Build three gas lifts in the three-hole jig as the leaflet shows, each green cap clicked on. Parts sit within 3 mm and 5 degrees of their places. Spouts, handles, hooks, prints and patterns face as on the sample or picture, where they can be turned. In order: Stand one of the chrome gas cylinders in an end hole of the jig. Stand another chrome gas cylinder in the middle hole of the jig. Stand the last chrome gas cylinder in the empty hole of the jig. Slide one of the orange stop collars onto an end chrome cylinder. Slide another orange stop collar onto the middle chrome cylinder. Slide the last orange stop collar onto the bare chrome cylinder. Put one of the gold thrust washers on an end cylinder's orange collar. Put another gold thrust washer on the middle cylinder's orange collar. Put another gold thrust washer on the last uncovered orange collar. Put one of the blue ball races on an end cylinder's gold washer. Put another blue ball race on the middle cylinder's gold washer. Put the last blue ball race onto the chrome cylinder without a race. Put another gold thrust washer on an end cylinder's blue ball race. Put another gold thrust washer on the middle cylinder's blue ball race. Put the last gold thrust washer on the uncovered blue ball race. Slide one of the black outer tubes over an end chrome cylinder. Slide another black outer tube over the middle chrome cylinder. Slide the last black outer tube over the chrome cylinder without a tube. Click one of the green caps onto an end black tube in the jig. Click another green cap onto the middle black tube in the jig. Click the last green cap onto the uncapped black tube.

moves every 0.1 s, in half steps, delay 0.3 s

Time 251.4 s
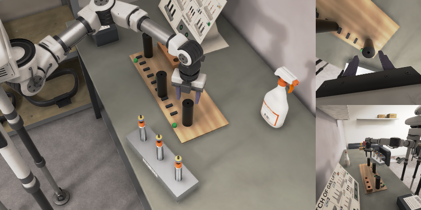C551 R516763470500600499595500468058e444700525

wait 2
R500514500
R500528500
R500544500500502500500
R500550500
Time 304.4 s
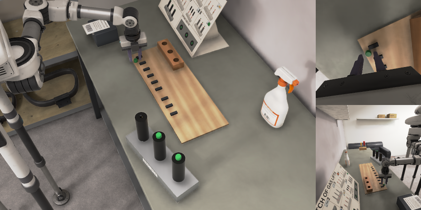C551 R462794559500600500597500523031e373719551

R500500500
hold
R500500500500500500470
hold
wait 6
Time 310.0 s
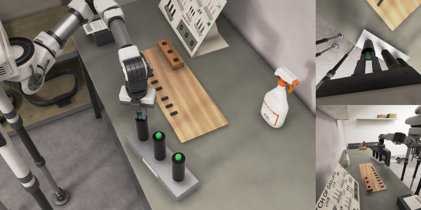C551 R474753446500600500598500482018e437689529

hold
R500540502498502502500
hold
hold
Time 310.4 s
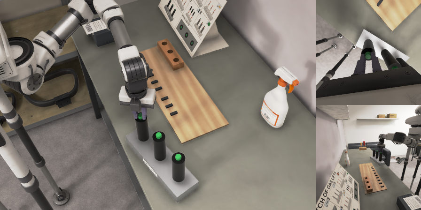C551 R474753446501600500598499482018e437689528

R500530502
R500520502
R500508500
R500500500
R500498500
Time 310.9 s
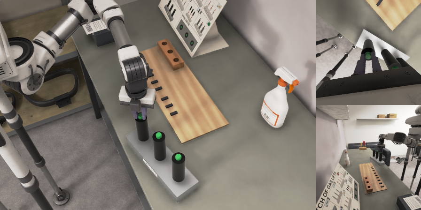C551 R474753446501600500598499481018e437689529

hold
hold
R500498500500500500528
hold
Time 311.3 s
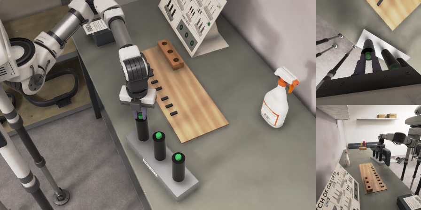C551 R474753446500600500598500481018e437689529

hold
hold
hold
hold
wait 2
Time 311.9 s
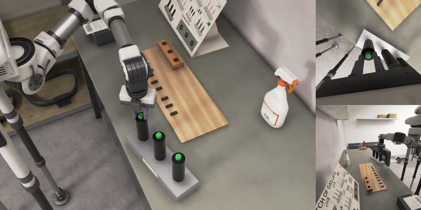C551 R474752446500600500598500481042e437689529

R500490500
R500472500
R500444500e494482499
R500420500e491472496
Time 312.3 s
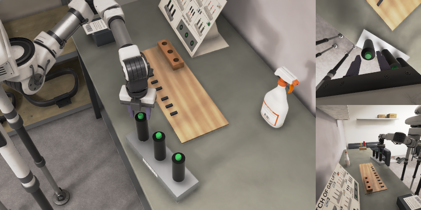C551 R474752446500600500598500481046e436688529

R500416500e489466494
R500432500e490470494
R500458500e495484497
R500484500
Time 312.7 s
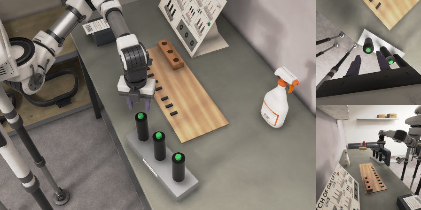C551 R473737446500600500598500481046e434683528

hold
hold
hold
R500500500
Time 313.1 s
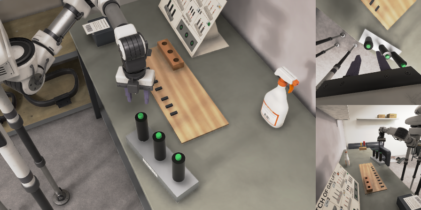C551 R473731446500600500598500481046e434680527

hold
hold
hold
hold
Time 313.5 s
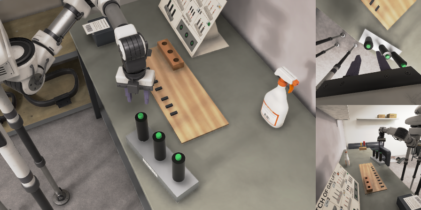C551 R473731446500600500598500481046e434680527

hold
hold
hold
hold
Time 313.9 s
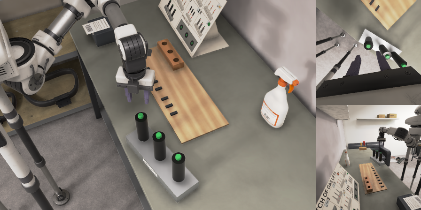C551 R473731446500600500598500481046e434680527

done
